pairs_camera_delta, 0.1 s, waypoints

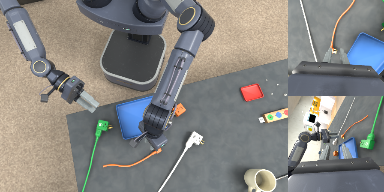R -187 39 774, 77 62 12, -47 44 77, 38. L 24 188 825, -6 56 83, -58 -70 43, 25. Camera 936, -1 -29 -96

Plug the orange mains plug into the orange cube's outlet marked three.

R: position x=+7 y=-2 z=-4 rotation rx=-0.4 ry=-0.7 rz=-0.1 | L: position x=+19 y=+17 z=+13 rotation rx=-2.0 ry=+2.0 rz=+3.8
